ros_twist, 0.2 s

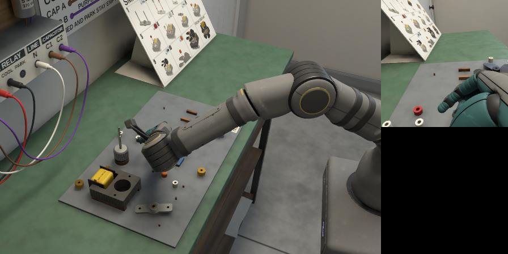R 636 6 925, 71 -32 -63, -41 -91 0, 14, tips 12 21 105, 13 58 106, 5 37 62. Base. Camera 339 749 1608, 18 -75 -63, -96 -26 3

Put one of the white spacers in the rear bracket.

twist: {linear: {x: 0.075, y: -0.084, z: -0.097}, angular: {x: 0.00, y: 0.00, z: 0.00}}
gripper: {position: 0.014}
thumb: {thumb_x: 0.000, thumb_y: 0.000, thumb_z: 0.000}
index: {index_x: 0.000, index_y: 0.000, index_z: 0.000}
middle: {middle_x: 0.000, middle_y: 0.000, middle_z: 0.000}
cmd_vel: {linear: {x: 0.000, y: 0.000}, angular: {z: 0.00}}
